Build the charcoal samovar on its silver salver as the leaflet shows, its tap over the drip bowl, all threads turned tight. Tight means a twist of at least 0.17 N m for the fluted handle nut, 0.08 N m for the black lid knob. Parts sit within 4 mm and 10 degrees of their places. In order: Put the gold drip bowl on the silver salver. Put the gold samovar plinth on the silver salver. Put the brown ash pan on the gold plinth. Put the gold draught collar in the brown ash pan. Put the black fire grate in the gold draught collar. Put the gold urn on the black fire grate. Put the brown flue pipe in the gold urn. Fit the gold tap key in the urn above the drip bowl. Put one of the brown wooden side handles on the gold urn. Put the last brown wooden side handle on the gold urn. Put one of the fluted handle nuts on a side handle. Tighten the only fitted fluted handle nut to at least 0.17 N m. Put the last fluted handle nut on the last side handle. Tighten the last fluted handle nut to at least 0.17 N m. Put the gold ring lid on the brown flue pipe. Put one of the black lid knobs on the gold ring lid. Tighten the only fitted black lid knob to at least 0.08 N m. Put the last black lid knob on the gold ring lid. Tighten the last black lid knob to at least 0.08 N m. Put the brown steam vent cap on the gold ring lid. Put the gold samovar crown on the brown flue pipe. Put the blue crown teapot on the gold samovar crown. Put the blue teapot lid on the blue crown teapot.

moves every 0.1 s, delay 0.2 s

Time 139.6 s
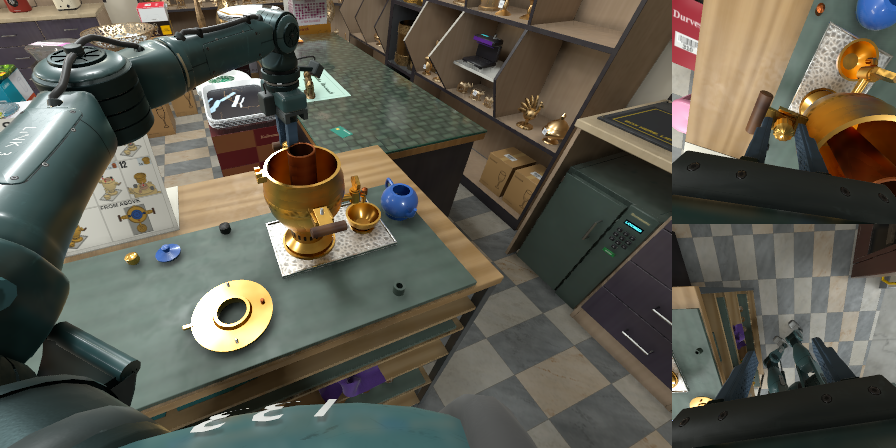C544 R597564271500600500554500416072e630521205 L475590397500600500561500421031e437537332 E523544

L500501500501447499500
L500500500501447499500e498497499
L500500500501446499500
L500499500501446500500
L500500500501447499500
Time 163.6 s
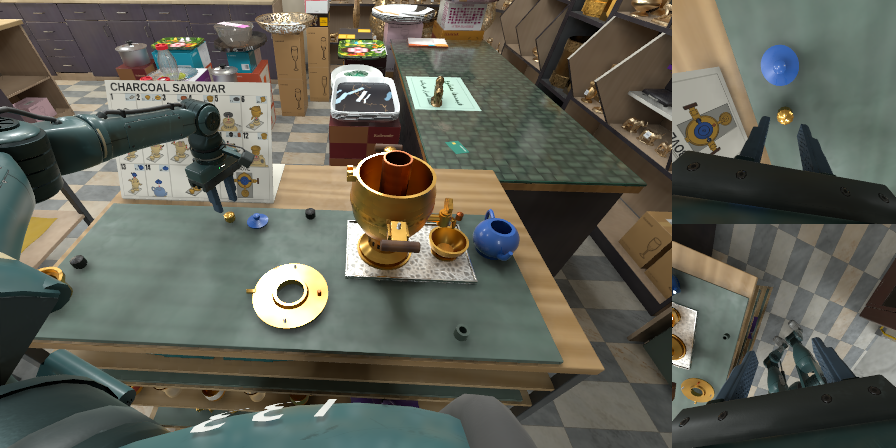C544 R597564271500600500554500416072e630522205 L435624389500600500454500411038e409550321 E523544

hold
hold
L499510499
L499520498
L500523498
L500520499
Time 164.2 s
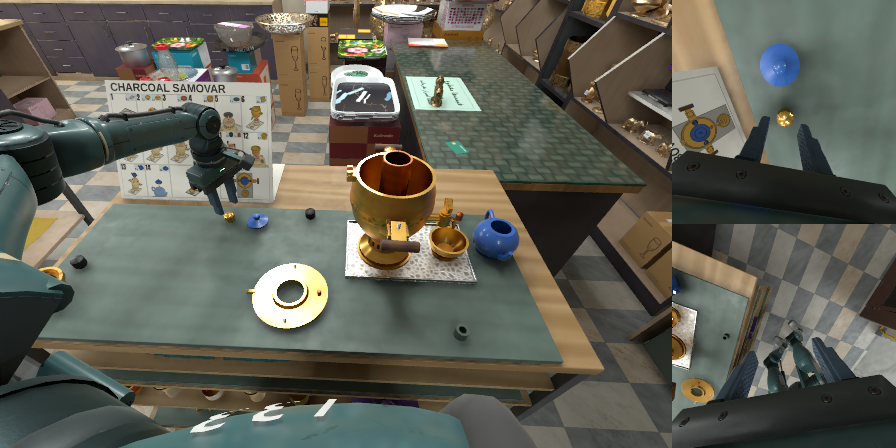C544 R597564271500600500554500416072e630522205 L434627389500600500454500411038e409551321 E523544

L500513499
hold
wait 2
L500500500500500500495
hold
L500500500500500500495
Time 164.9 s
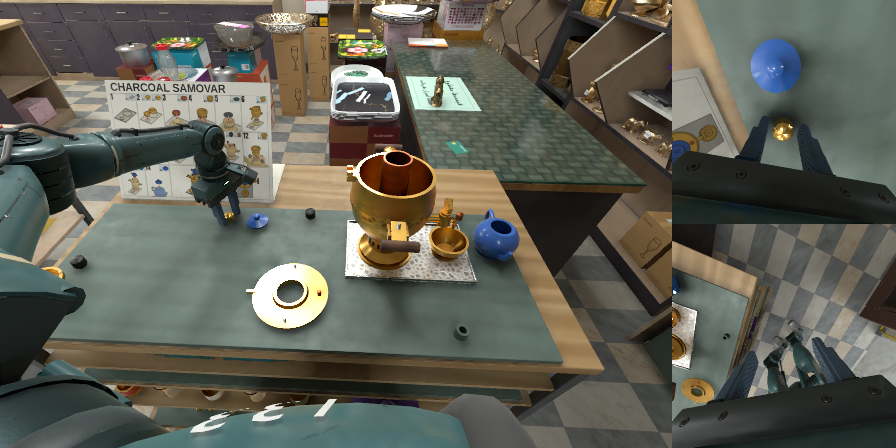C544 R597564271500600500554500416072e630522205 L435634388500600500454500411038e411555322 E523544

L500500500500500500495
hold
L500500500500500500495
hold
L500500500500500500495
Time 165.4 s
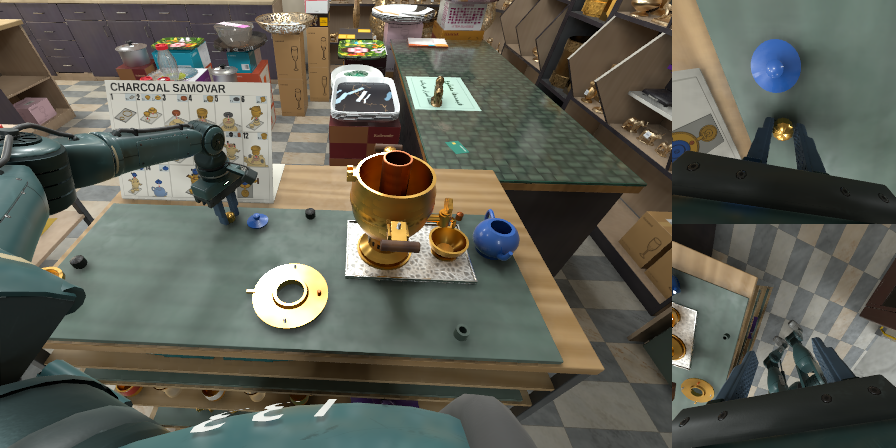C544 R597564271500600500554500416072e630522205 L435634388500600500454500411028e411555322 E523544

hold
L500500500500500500495
L501492499500498500500
L504478498500496500500
L513469493500486500500
L527468485500472500500e492484496
L536471480500462500500e496485499
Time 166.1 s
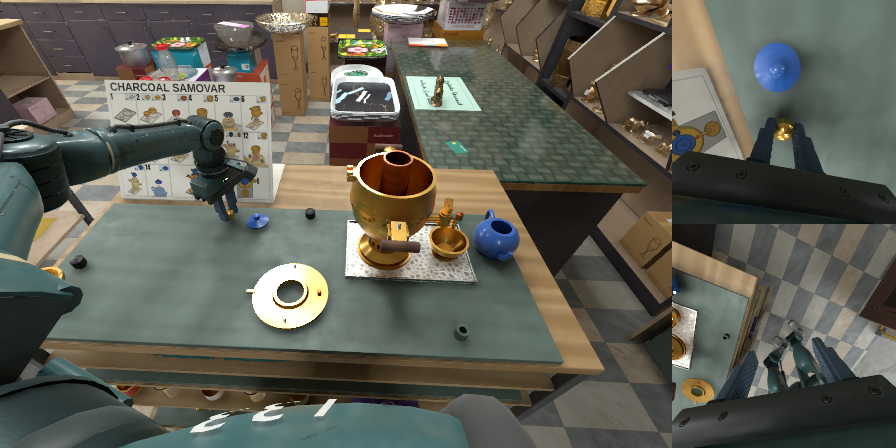C544 R597564271500600500554500416072e630522205 L435630388500600500457500410024e410553321 E523544

L540473478500458500500
L540474478500457499500
L541474478501457499500
L541474477500456499500
L541473478500456499500e511489508
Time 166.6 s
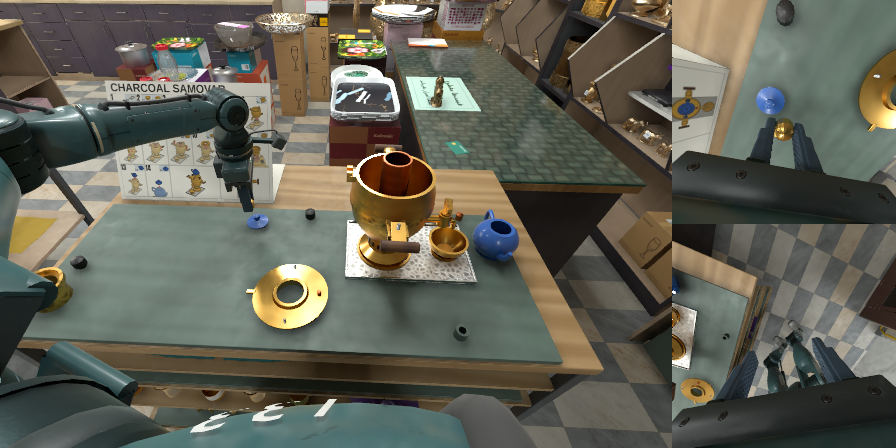C544 R597565271500600500554500416072e630522205 L454614378500600500524501403024e407547320 E523544

L540474478500457499500e515488509
L540474477500457499500e518490510
L540474477500456499500e518490509
L541474477500456499500
L541474477500456499500
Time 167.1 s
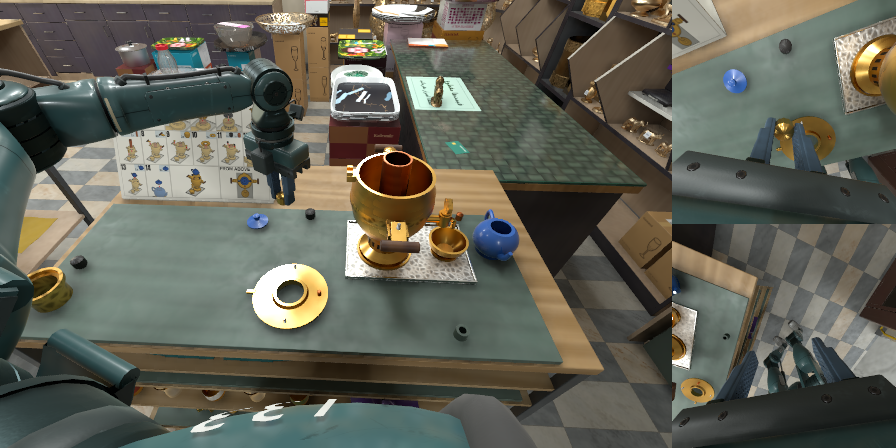C544 R597565271500600500554500416072e630522205 L477599365500600501587501451024e414541324 E523544

L540473478500456499500
L540473478500456499500e531485509
L541474477500456499500e531482507
L541474477500457499500
L540474478500457499500
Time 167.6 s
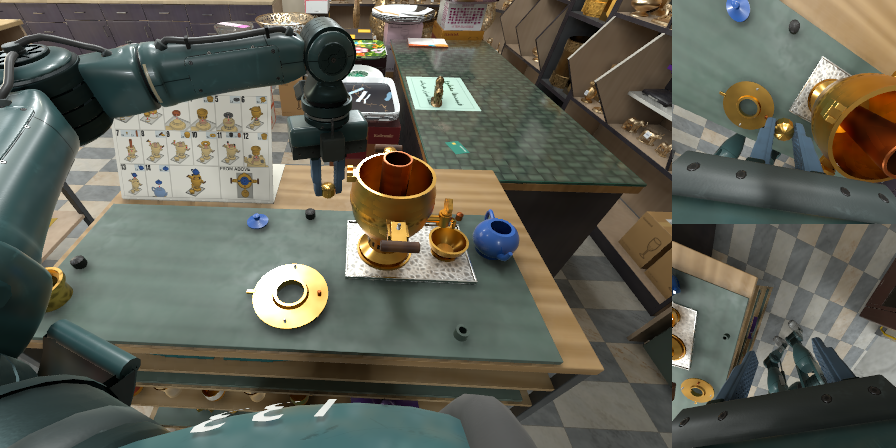C544 R597564271500600500554500416072e630522205 L499584353499600500595501532024e428535330 E523544

L538481479500458499500
L535495480500461500500
L527509485501471500500e523496500
L514521492501485499500
L504520498500495499500
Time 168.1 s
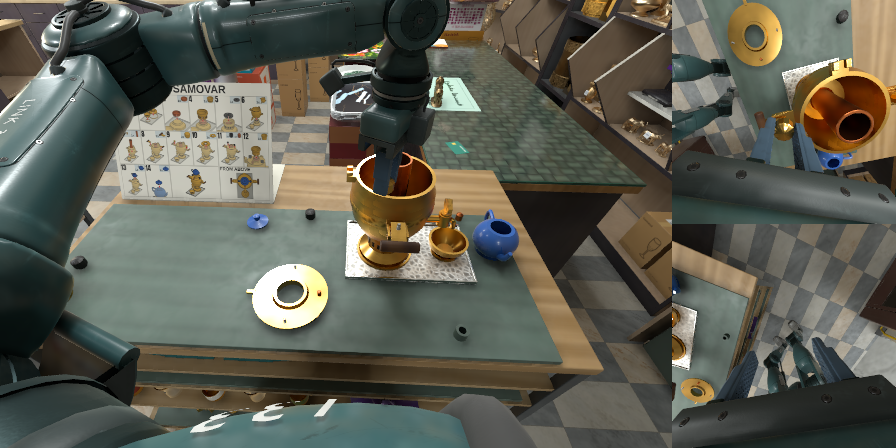C544 R597565271500600500554500416072e630522205 L521574341499600500544501590024e447528332 E523544

L499511500
hold
hold
hold
L501505500
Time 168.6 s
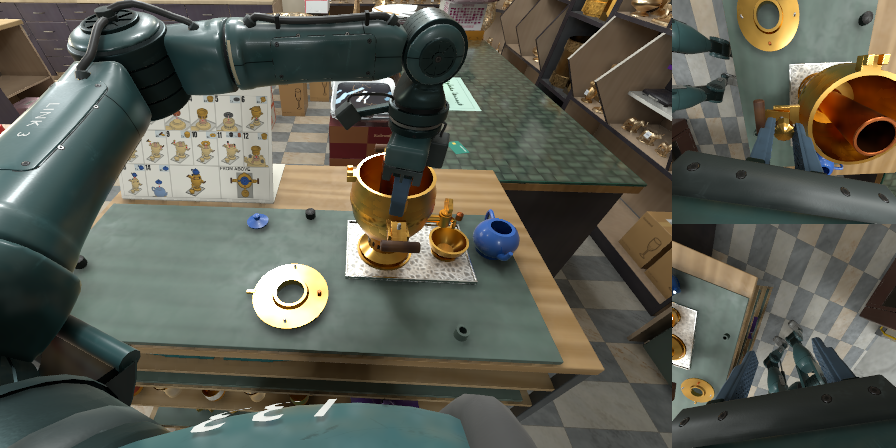C544 R597564271500600500554500416072e630522205 L524581338499600500531500595024e450529332 E523544

L503510499
L504511498
L503510498
L501509499
L500507500
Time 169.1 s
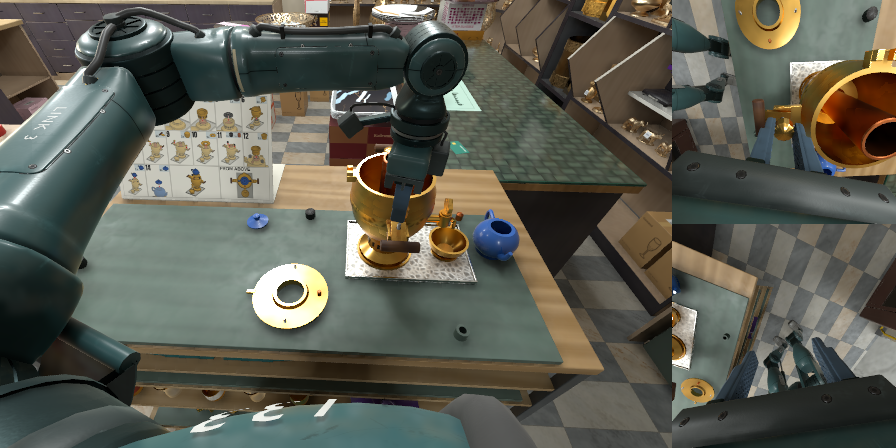C544 R597564271500600500554500416072e630522205 L525584338499600500531500595024e451531333 E523544

L499505500
L499505500
L499506500
L499507500
L500505500
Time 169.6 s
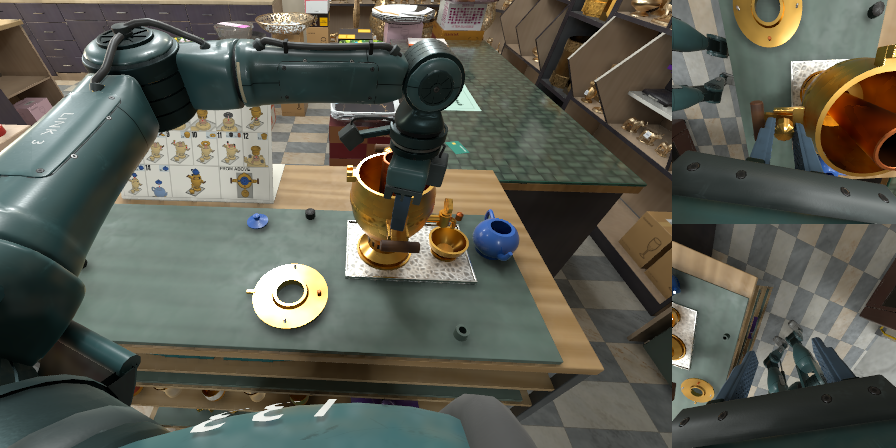C544 R597564271500600500554500416072e630522205 L525588338500600500531500595024e451533333 E523544

L500503500500500500504
hold
hold
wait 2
L500503500499517500500
L500503500499536501500
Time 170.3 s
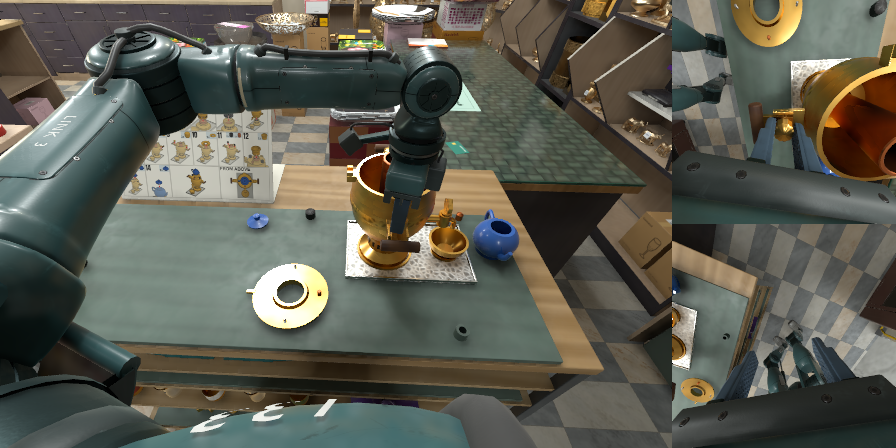C544 R597564271500600500554500416072e630522205 L525590338500600500531500595023e451534333 E523544

L500503500500548501500e500500500
L499503500500553501500
L499502500500555501500
L499502500500556501500
L499502499500557501500
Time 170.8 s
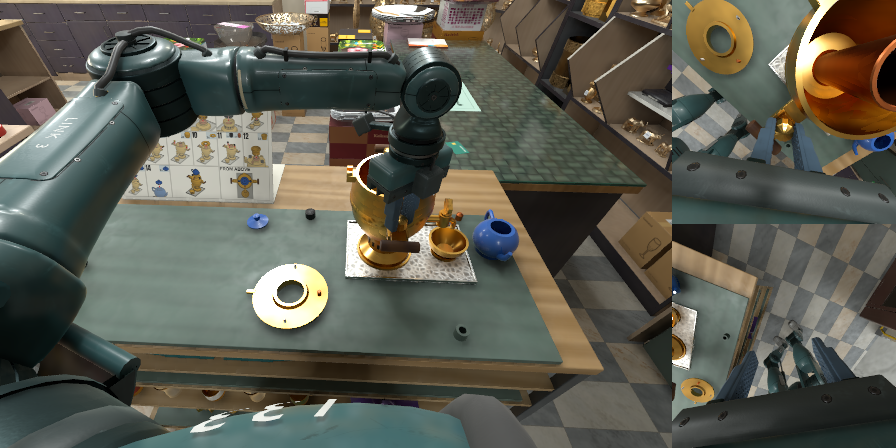C544 R597565271500600500554500416072e630522205 L525590338500600500588500547023e451534333 E523544

L499503499500556502500e501501500
L499502499500556502500
L499502500499556502500
L499502500499556502500
L499503499500556502500e501500500
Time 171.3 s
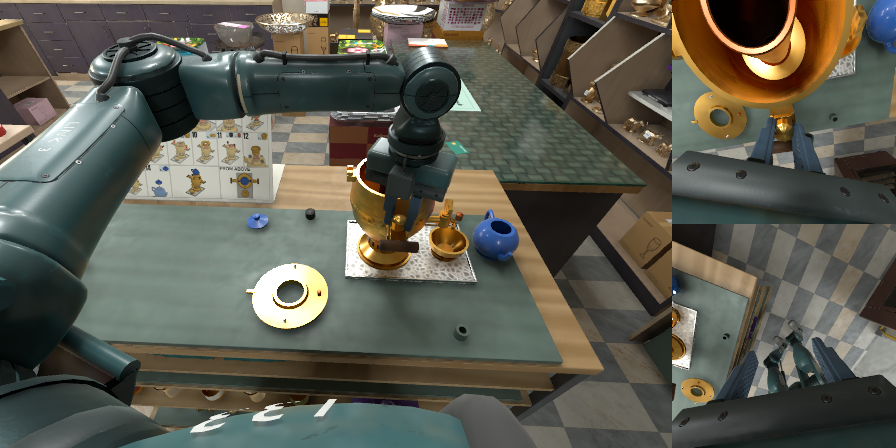C544 R597565271500600500554500416072e630522205 L525590338501600501584500446023e451536333 E523544

L499503500500557502500
L499502500500557502500
L499502500500556501500
L499502500500556501500e500501500
L499502501501556501500
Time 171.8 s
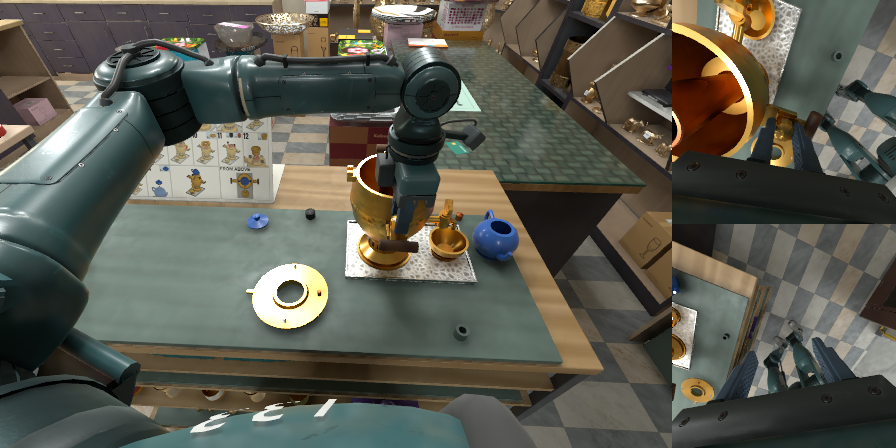C544 R597565271500600500554500416072e630522205 L526590338501600500493500400023e451537333 E523544

L499502501501556501500
L499503501501556501500
L499503501501556501500e500499500
L500502501500556501500
L500502501500556501500
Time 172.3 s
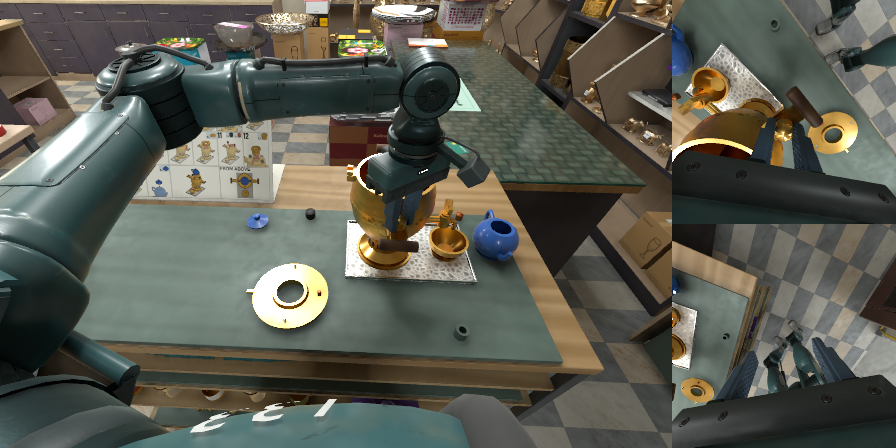C544 R597564271500600500554500416072e630522205 L525590338501600500410500457023e451539334 E523544

L500502501500556501500
L500502501500556501500
L500502501501556501500e501500500
L500502501500556501500
L501502501500550501500
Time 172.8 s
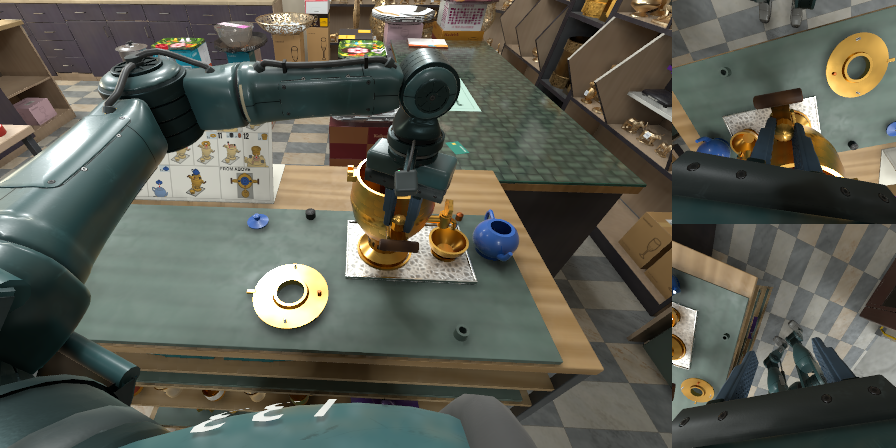C544 R597565271500600500554500416072e631522205 L525590338500600499418501557023e451540334 E523544

L501502501500542501500
L501502501500525500500
L501502501500509500500
hold
hold
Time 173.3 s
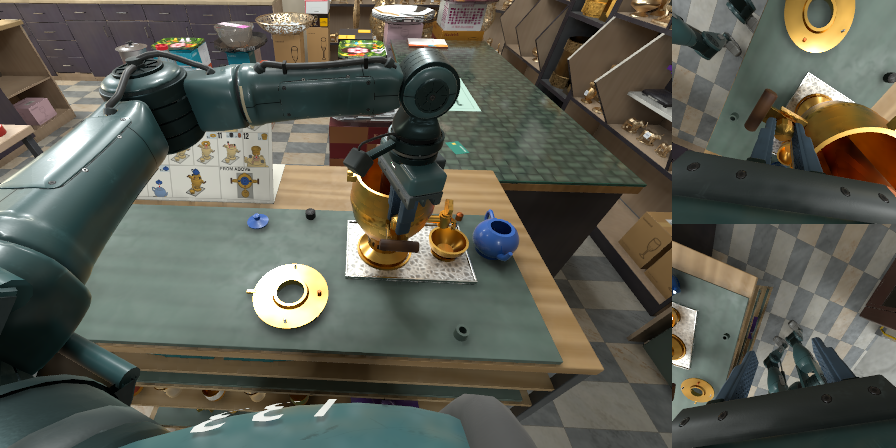C544 R597564271500600500554500416072e631522205 L525590338500600499475501597023e451540334 E523544

L501502500501483500510e501497500
L501502500501465500509
L501502501500455500500
L500500500500449499500e500499500
L500499500500447499500
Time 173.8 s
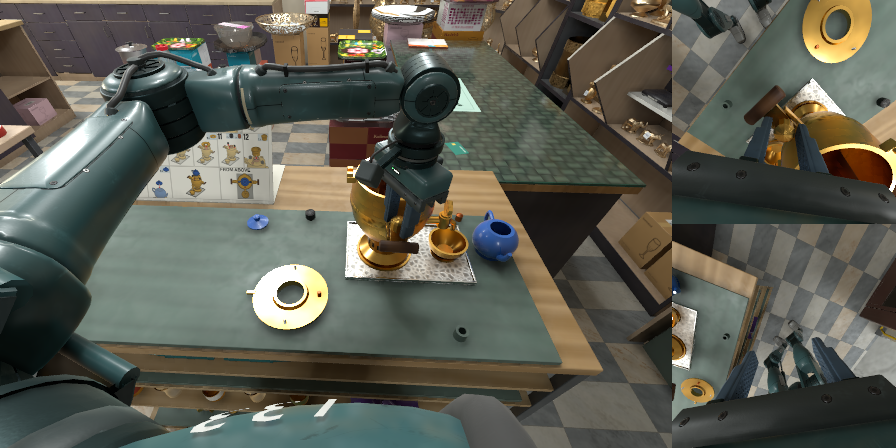C544 R597565271500600500554500416072e630522205 L525591338500600500444500583032e451540333 E523544

L500500500500447499500e500497500
L500501500500447500500
L500500500500447500500
L500500500500447499500e501498500
L500500500501446499500
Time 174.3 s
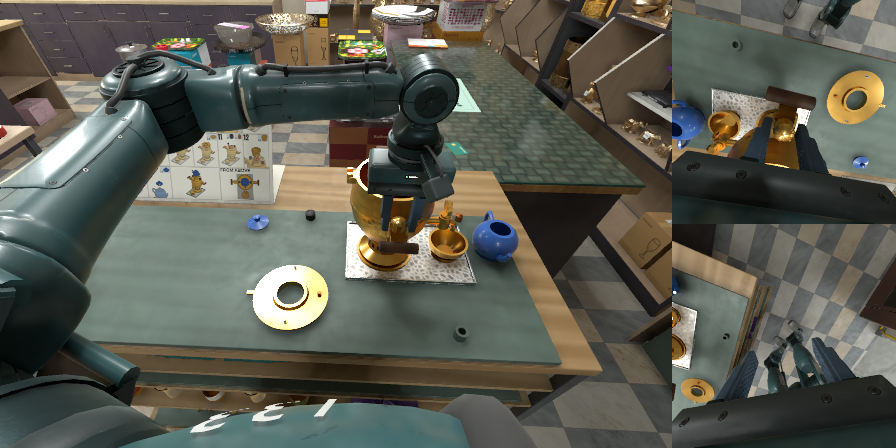C544 R597565271500600500554500416072e630522205 L525592338500600500400500497032e451540333 E523544

L499500500500446500500
L500500500500447500500e500497499
Re500503500 L500500500500447499500
L500499500500447499500
L500499500500447499500
